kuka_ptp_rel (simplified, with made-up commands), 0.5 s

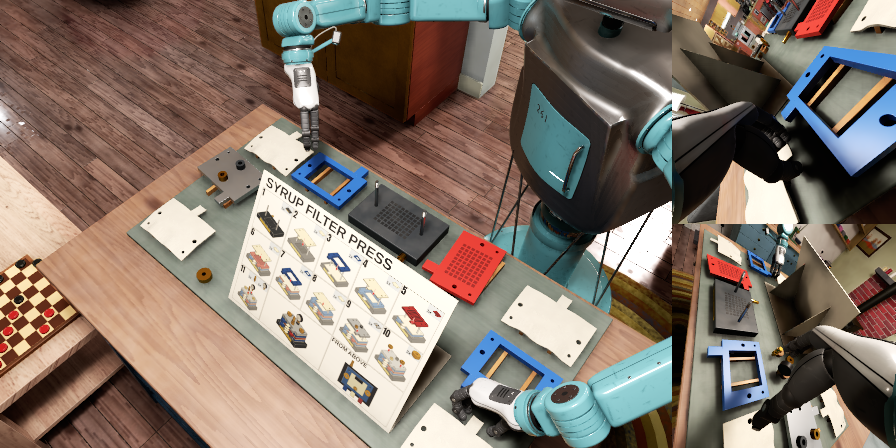R joints 91 40 -60 69 100 -82 -46, 618 -229 166, 0 0 -100, 30 95 0, 96, tips 15 -12 123, 21 106 124, 4 106 125. L joints -66 114 53 74 144 -45 -89, 564 433 27, 17 6 -98, -44 90 -2, 35, tips 15 -22 124, 21 -72 125, 4 -72 125. Torso joints 204. Base. Camera 885 659 1012, -20 -58 -79, -93 37 -3

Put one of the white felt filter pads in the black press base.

R: PTP_REL {A1 -0.02, A2 0.06, A3 0.02, A4 0.08, A5 0.02, A6 0.01, A7 0.01}
L: PTP_REL {A1 -0.07, A2 0.36, A3 0.15, A4 -0.56, A5 0.20, A6 -0.28, A7 -0.06}
L: GRIP(3.8)
L: SET_thumb({thumb_x 0.8, thumb_y -12.8, thumb_z -2.6})
L: SET_index({index_x 0.0, index_y 9.5, index_z -1.7})
L: SET_middle({middle_x 0.0, middle_y 6.0, middle_z -1.2})
